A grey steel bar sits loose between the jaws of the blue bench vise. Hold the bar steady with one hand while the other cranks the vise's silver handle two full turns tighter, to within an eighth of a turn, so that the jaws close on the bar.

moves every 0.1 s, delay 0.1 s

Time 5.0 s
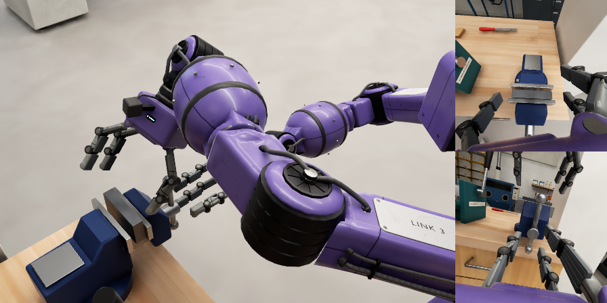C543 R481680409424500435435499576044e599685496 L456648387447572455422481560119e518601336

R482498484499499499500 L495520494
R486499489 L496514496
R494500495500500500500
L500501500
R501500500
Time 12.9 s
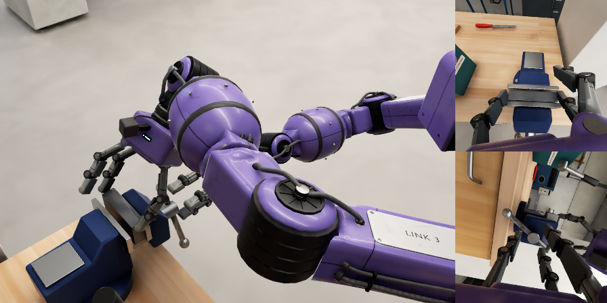C543 R480681409424500434510401489043e598689492 L454655384447572455423481560099e517606334

R494499496540500535500
R487500490532500528500
R481500485522500520469e475496495
R486500489511500510500e482497496
Re494500498
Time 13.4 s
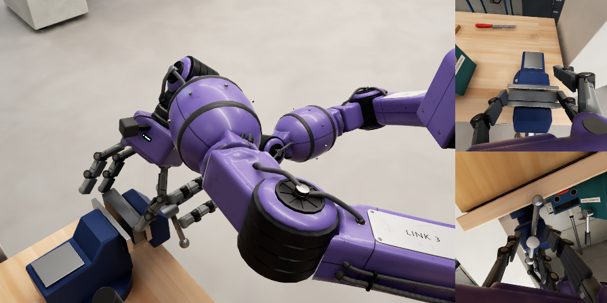C543 R474680405425500434556447437043e591686492 L454655384447572455423481560099e517606334

hold
R500500500500500500500
hold
R500500500
hold
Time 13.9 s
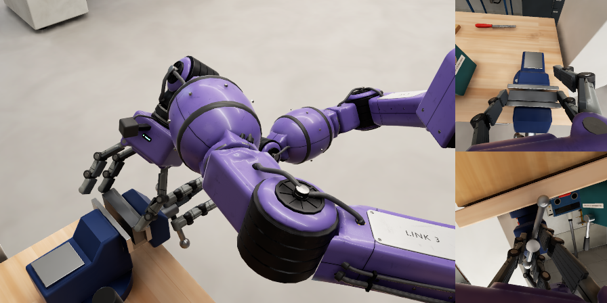C543 R473680404425500434557450435019e589686492 L454655384447572455423481560099e517606334

hold
R500500500500500500490
hold
hold
hold
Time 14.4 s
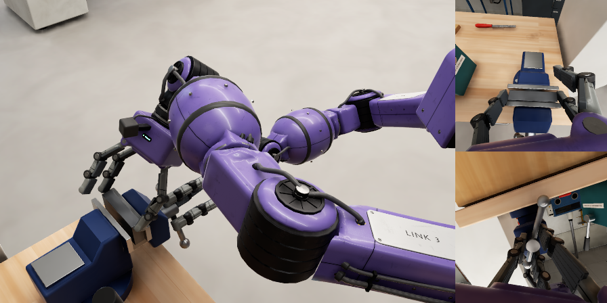C543 R473680404425500434557450435019e590687491 L454655384447572455423481560099e517606334

hold
hold
R500500500482500485500e498494504
R500501499465500469500 L500501499
R500501499459500464500e507520485
R500501499457500463500
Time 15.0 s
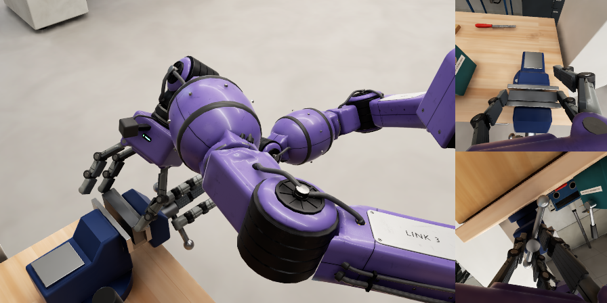C543 R473680403425501434543424450019e590689490 L454655384447572455423481560099e517606334

R500501499457500463500
R500501499457501463500
R500501499457501463500 L499501500
R500501499457501463500
R500502499457502463500e507524471
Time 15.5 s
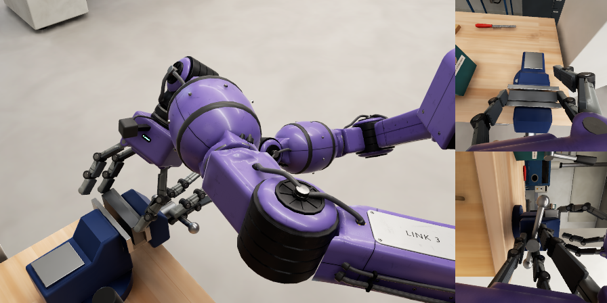C543 R474680403425501433478405524019e594701479 L454655384447572455423481560099e517606333

R500502499457502463500
R500502499457502463500
R500502499458501462500 L499501500
R500502499458501462500
R500502499458501462500
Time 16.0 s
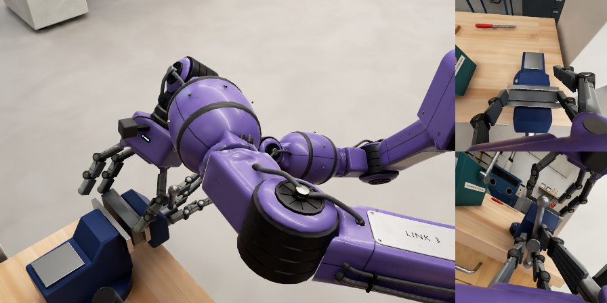C543 R474679402425500433435481573019e595710465 L453655384447572455423481560099e517606333

R500502499458501462500e502514469
R500502499458501461500
R500502499458501461500 L499501500
R500502499458500461500
R501502498458500462500
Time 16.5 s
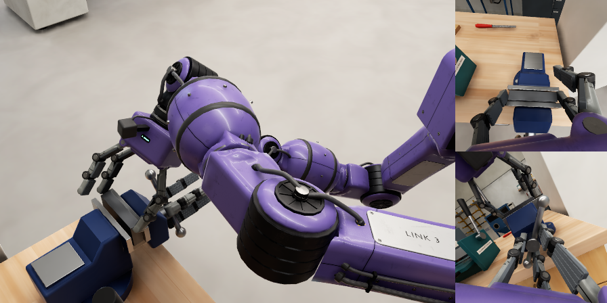C543 R473678403425499434456575549019e595716451 L453655384447572455423481560099e517606333

R501502498458500462500
R501502498458499462500
R501502498458499462500e495504472 L500501500
R501502498458499462500
R501502498458499462500 L500501499
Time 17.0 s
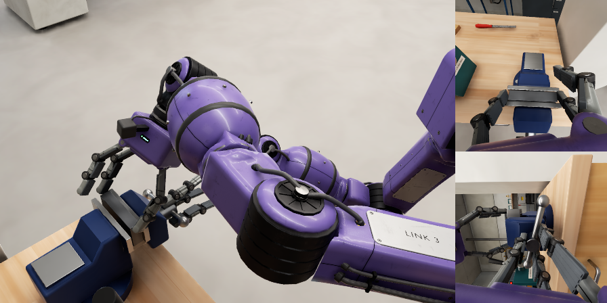C543 R472678404424499435520595475019e593719437 L453655384447572455423481560099e517606333

R501501498458498462500
R501501498458498462500
R501501498458498463500e493498474 L499501500
R501501498458499463500
R501501498457499463500e490496468
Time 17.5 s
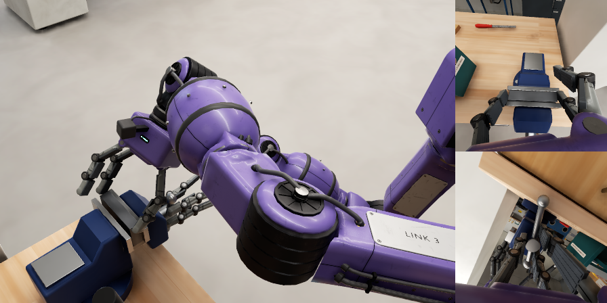C543 R472680404424500435564519425019e590720423 L453655383447572455423481560099e517606333

R501500498460499465524
R501500499475499479500
R501499501490499493500e497498493 L500501500
R501500501
R500500500
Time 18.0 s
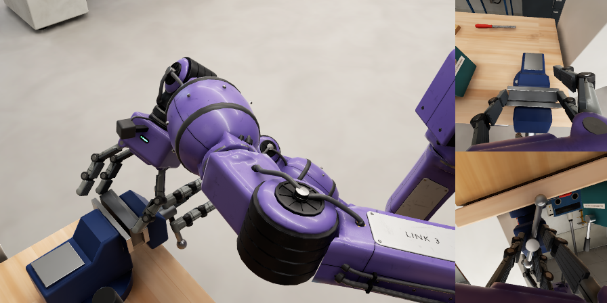C543 R472680403424500435557450435036e587718412 L453655383447572455423481560099e517606333

hold
hold
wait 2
R509500508508500507500
R517499515518500515500
R515499514527500524500
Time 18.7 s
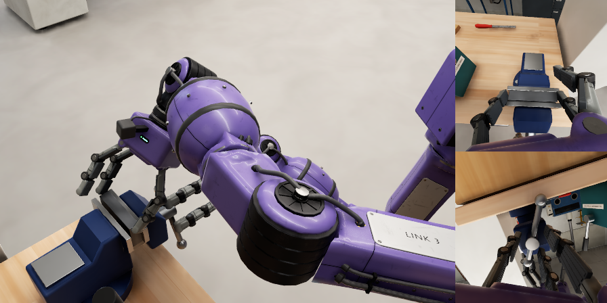C543 R474680405425500434559455433043e588719413 L453655383447572455423481560099e517606333

R507499507535499531500
R502499502538500533500
R501498501538500534500e506501518
R501499500538500534500
R501499499539500534500
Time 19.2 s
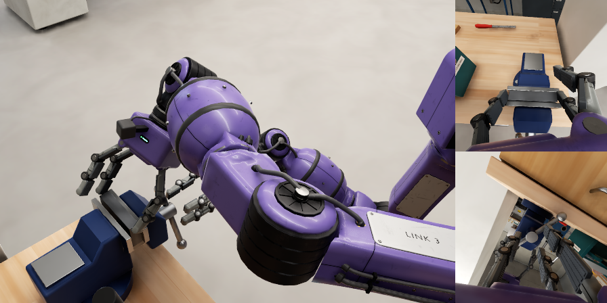C543 R478679409424500434561538430043e594721425 L453655383447572455423481560099e517606333

R501499499539500534500
R501499499538499534500
R501500499538499534500e505498518
R501501499538500534500
R501500499539500534500
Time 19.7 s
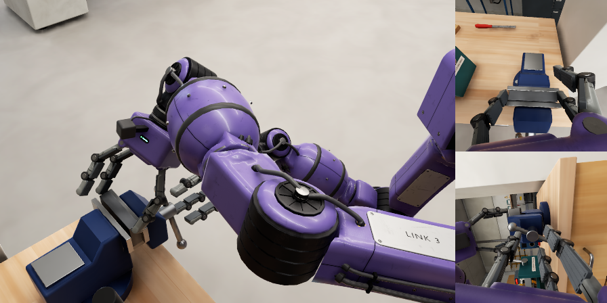C543 R479679408425500434513598485043e597720437 L453655383447572455423481560099e517606333

R501500498539500534500
R499501497538499534500
R495502495537499533500
R487502489530500527500e490497506
R483501483521500519469
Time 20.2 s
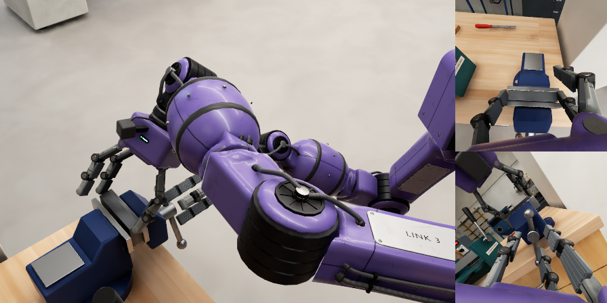C543 R478679406425500434454572553043e599718448 L453655383447572455423481560099e517606333

R488500487512500510500
hold
R500501501
hold
hold
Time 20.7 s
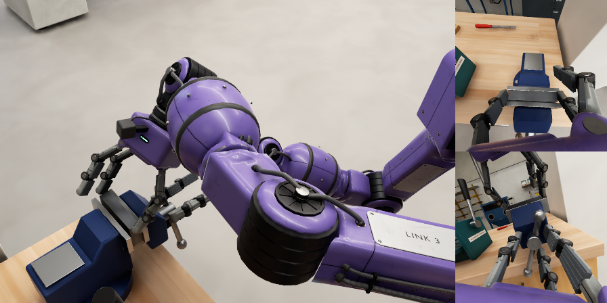C543 R473679402425500434443550565036e595717447 L453655383447572455423481560099e517606333

R500499499
hold
hold
hold
R500499500484500486490
R499498500467500471500
